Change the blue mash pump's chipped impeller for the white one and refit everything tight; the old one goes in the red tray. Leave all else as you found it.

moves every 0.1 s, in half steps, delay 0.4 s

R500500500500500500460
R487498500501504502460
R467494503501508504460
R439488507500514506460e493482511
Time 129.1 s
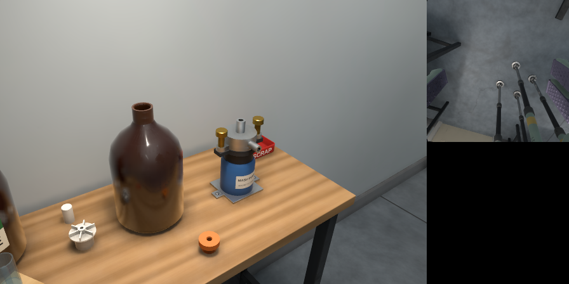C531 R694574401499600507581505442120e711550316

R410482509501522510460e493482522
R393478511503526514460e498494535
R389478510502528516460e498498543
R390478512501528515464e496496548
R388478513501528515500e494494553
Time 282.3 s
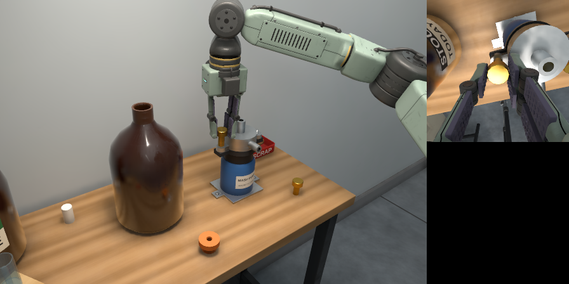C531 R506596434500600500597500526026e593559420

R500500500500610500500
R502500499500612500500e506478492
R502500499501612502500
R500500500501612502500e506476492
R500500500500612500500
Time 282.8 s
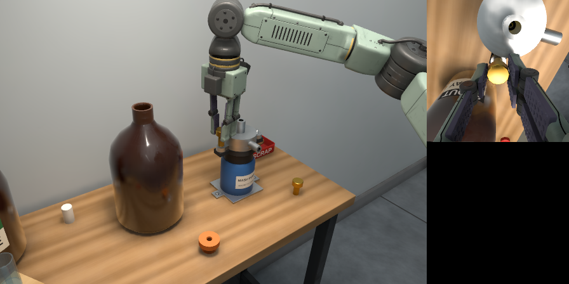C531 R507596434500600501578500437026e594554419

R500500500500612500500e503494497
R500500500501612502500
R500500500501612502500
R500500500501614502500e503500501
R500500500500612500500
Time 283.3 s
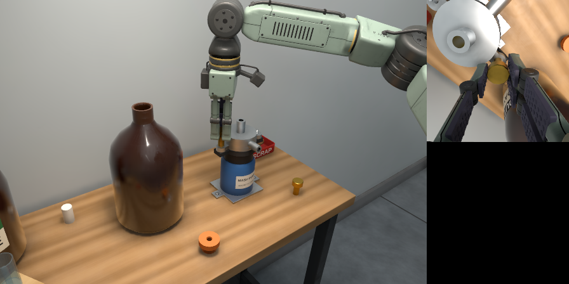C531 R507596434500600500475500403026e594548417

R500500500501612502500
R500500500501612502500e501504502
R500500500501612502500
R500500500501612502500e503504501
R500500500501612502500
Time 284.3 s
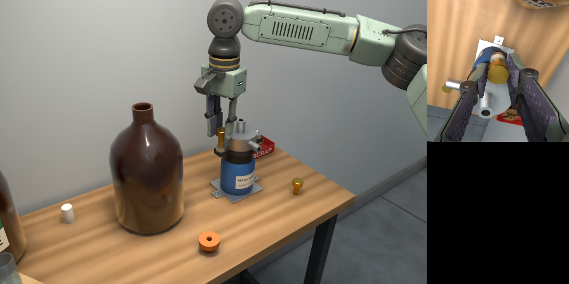C531 R507596434501600500428500569026e594547416

hold
hold
hold
R500502500500500500511
hold
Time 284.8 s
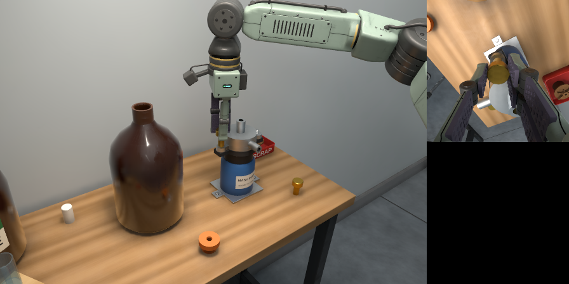C531 R507596434500600500488500599026e594545415

hold
hold
hold
hold
R501498502500476500500e502498499
R500498500500432500500
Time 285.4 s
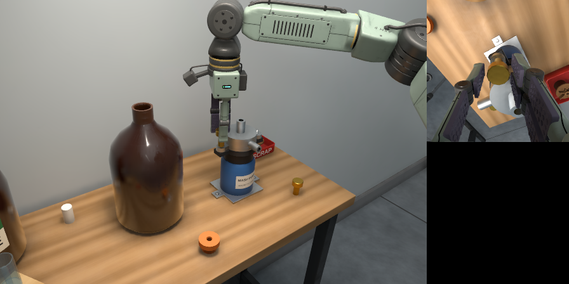C531 R507597434500600500488500599037e594545415

R500500500502400499500e501520508
R500502500500388500500
R500500500500388500500e497522510
R500500500500386500500
R500500500500390500500e498520507
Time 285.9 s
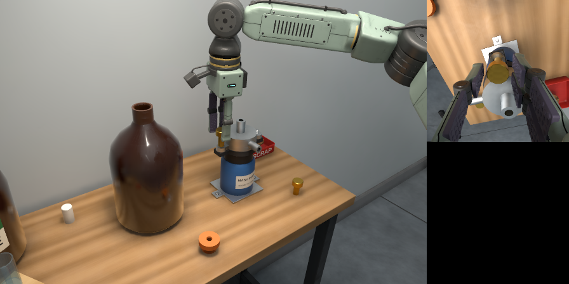C531 R507596434500600500456500590037e595545415

R500500500500388500500
R500500500502390499500e496518506
R500500500500386500500
R500500500500386500500e496518506
R500500500500386500500
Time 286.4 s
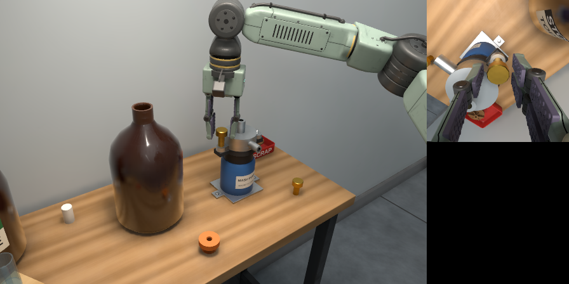C531 R507596434500600500400500509037e594552418

R499500498502390499500e495514504
R499500498502388499500e495512504
R500500500502388499500e499490498
R500500500499388498500e503490497
R500498500500388500500
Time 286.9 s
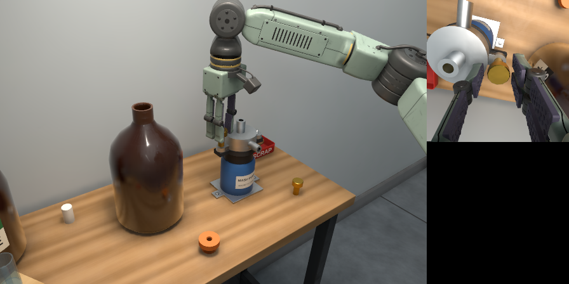C531 R507596434499600500443500418037e594557420

R498500501500390500500e499512503
R501502502500388500500e503488497
R500498500500390500500e503488497
R500498500502388499500
R500500500502386499500e497512503
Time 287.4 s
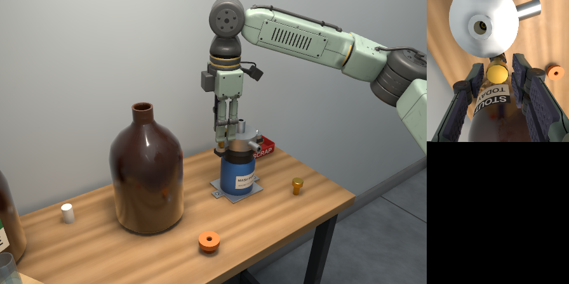C531 R507596434499600500542500409037e593558420

R500502500500386500500e503488497
R500500500500386500500e503486497
R500498500500408500500
R500500500500448500500
R500502500500480500500
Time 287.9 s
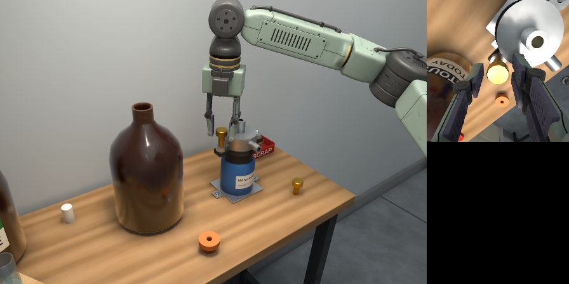C531 R507596434500600500599500490037e593559420

R500500500500494500500
hold
hold
R500500500500500500463
hold
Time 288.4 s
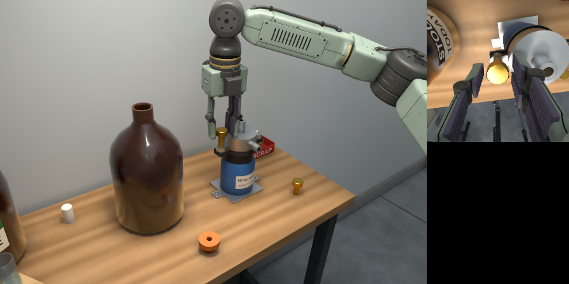C531 R507596434500600500590500545037e593558420

hold
hold
hold
hold
hold
hold
